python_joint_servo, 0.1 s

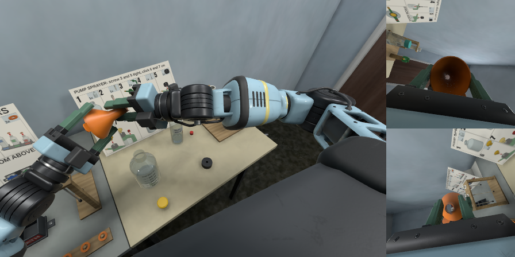R joints 87 40 -74 119 -143 28 121, 511 14 1107, 52 82 -22, 1 -27 -96, 36. L joints 49 40 -46 119 28 -4 -57, 506 55 1097, 58 -78 21, 1 26 97, 80. Torso joints 468. Base. Head -24 47. Camera 145 -32 1386, 62 -28 -74, -41 -91 0
right.servo_j([1.512, 0.701, -1.299, 2.074, -2.501, 0.484, 2.114])
right.gripper.move(0.036)
left.servo_j([0.848, 0.705, -0.795, 2.074, 0.482, -0.075, -1.001])
left.gripper.move(0.080)
torso.move(0.468)
base.move(0.000, 0.000, 0.000)
head.move(-0.422, 0.829)

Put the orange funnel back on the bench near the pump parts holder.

right.servo_j([1.511, 0.701, -1.299, 2.074, -2.500, 0.484, 2.114])
right.gripper.move(0.031)
left.gripper.move(0.077)
head.move(-0.421, 0.829)
